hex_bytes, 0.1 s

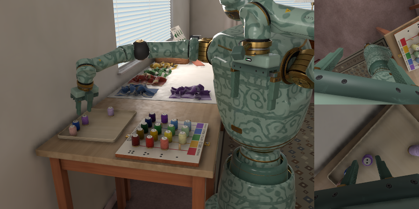R -344 451 1176, -21 96 21, 71 0 70, 42. L 240 248 696, 0 100 0, -51 0 86, 110. Base. Camera 524, -1 35 94, 100 3 0

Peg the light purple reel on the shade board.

7D87FB8958008008009DD800800800800800800000800800800
